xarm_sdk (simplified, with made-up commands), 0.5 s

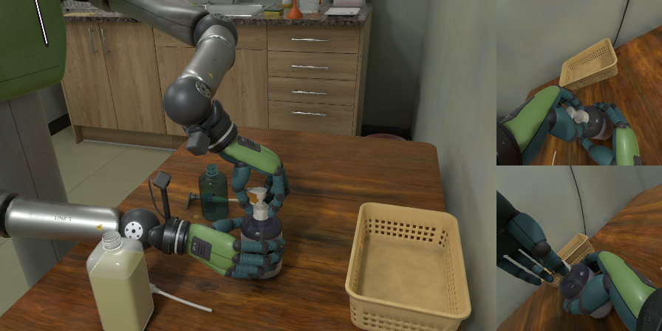R 626 78 826, 42 88 -21, 90 -43 -1, 67, tips 18 2 124, 21 83 125, 4 84 125, -12 85 121, -26 83 109. L 621 73 882, 1 1 -100, -80 -60 -1, 20, tips 13 -29 124, 21 -64 126, 4 -63 125, -13 -58 122, -28 -59 109. Camera 963 -449 1293, -51 73 -46, 83 56 -4
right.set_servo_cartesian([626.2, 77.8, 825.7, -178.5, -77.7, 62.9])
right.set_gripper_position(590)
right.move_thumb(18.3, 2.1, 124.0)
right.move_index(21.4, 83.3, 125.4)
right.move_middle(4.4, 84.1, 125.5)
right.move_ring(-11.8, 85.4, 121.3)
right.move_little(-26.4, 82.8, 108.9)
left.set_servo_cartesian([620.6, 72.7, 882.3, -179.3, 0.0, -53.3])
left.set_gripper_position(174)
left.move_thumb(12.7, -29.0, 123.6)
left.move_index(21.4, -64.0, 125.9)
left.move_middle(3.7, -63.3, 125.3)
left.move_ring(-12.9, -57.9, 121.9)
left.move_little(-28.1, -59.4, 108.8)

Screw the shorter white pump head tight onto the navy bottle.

right.set_servo_cartesian([616.6, 62.8, 829.7, -178.5, -77.8, 60.1])
right.set_gripper_position(850)
right.move_thumb(14.8, -10.6, 123.0)
right.move_index(21.5, 102.7, 125.6)
right.move_middle(4.4, 102.5, 125.6)
right.move_ring(-11.8, 100.7, 121.5)
right.move_little(-27.5, 100.5, 104.6)
left.set_servo_cartesian([621.4, 72.9, 882.2, -179.6, -0.4, -47.8])
left.set_gripper_position(39)
left.move_thumb(14.1, -43.5, 119.4)
left.move_index(21.1, -51.4, 121.6)
left.move_middle(4.9, -57.4, 123.3)
left.move_ring(-12.9, -58.6, 121.9)
left.move_little(-28.0, -59.3, 108.8)
